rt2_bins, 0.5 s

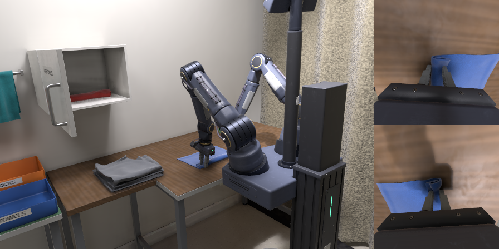R 440 -113 20, 17 1 -99, -98 -6 -17, 15. L 427 108 20, 14 0 -99, 99 6 14, 27. Base. Camera -726 942 665, 81 -52 -28, -55 -83 -6

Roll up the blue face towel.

0 128 128 128 128 128 128 225 128 128 129 128 123 129 200 128 128 128
